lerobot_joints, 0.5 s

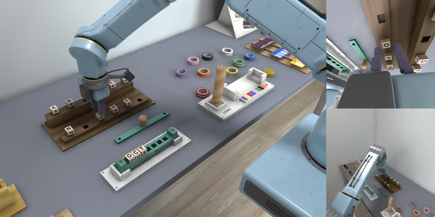R joints -26 54 15 79 -31 58 -61, 570 342 62, 0 0 -100, 100 0 0, 29. Torso joints 497. Camera -8 635 575, 57 -52 -63, -67 -74 1
{"j1.pos": -25.5, "j2.pos": 54.0, "j3.pos": 14.7, "j4.pos": 78.7, "j5.pos": -31.0, "j6.pos": 57.8, "j7.pos": -60.7, "grip.pos": 40, "t1.pos": 497.1}

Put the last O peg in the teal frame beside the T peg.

{"j1.pos": -25.6, "j2.pos": 55.0, "j3.pos": 14.5, "j4.pos": 79.0, "j5.pos": -30.9, "j6.pos": 56.2, "j7.pos": -59.9, "grip.pos": 40, "t1.pos": 497.1}
